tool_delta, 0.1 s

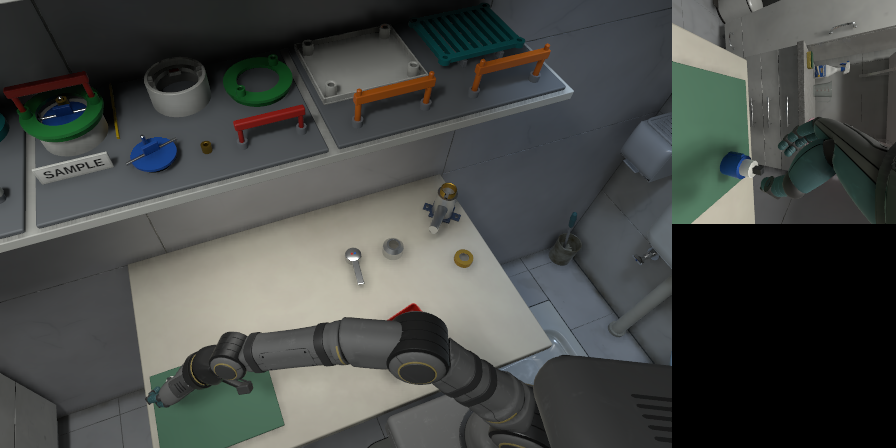R -312 943 283, -39 82 42, -74 0 -68, 42, tips 13 13 105, 17 67 105, 3 67 106. Base. Camera 1053, 1 81 58, 100 -1 0

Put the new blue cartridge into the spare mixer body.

R501501506501500502501t500499500i500500500m500500500 B500500500
